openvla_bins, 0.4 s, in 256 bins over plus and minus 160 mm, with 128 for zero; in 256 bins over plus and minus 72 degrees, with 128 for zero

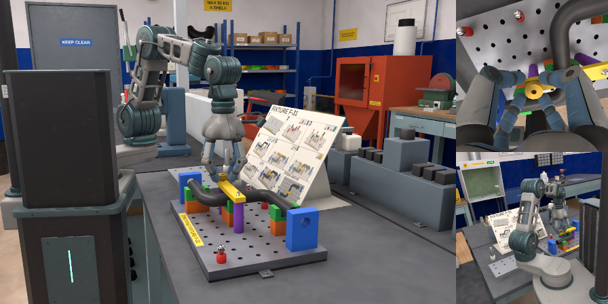R -11 56 978, 0 98 22, -65 17 -74, 36, tips 0 -27 157, 28 0 157, 0 28 157, -28 0 157. Base. Camera 401, -1 -98 -22

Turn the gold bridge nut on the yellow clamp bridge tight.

127 129 125 128 131 128 36 128 135 128 122 128 128 128 121 128 134 128 128 128 128 128
